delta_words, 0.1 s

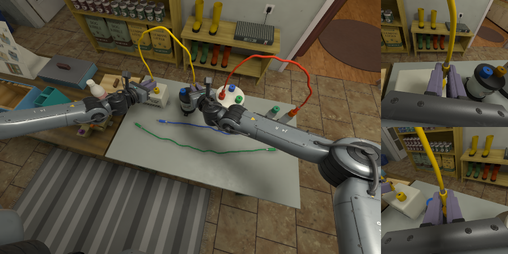R 18 536 449, -30 37 88, 95 0 32, 14. L -180 552 484, 46 37 81, 87 -1 -50, 14. Base. Camera 734, 0 91 42, 100 0 0

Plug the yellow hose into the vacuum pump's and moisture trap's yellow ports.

R left 1 down 7 away 3 close 14 L right 1 down 7 away 2 close 14 B500500500
